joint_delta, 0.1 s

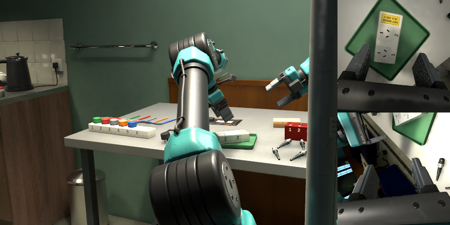R joints 17 30 103 -129 -47 137, 676 -263 189, 33 74 -58, -7 -60 -80, 59. L joints -24 67 45 10 64 109, 783 -113 114, 1 -50 -87, -100 0 -1, 75. Camera -633 386 448, 96 -20 -21, -21 -98 -4

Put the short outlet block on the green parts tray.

L497457538500506504500
